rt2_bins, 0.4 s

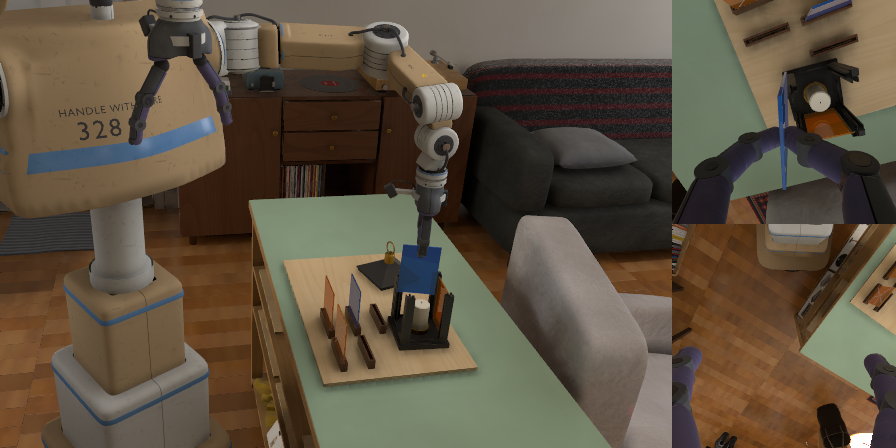R 344 -52 607, 0 0 -100, 0 100 0, 126, tips 0 -74 146, 0 74 147. L 416 449 264, 2 -2 -100, -68 73 -3, 0, tips 0 6 145, 0 -7 146. Base. Camera 1147 -553 939, -62 64 -46, 69 72 6

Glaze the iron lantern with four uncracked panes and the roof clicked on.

0 128 128 128 128 128 128 0 128 128 128 128 128 128 139 151 128 127 129 167 255 128 128 128 128 128 128 128 128 128
